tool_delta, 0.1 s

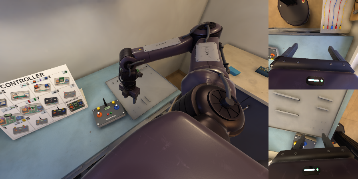R -25 546 357, 0 100 0, 81 0 -58, 60. L -397 417 -78, 0 100 0, -85 0 -53, 110. Base. Head -46 52. Camera 649, 0 78 62, 100 0 0

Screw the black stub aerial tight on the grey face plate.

done
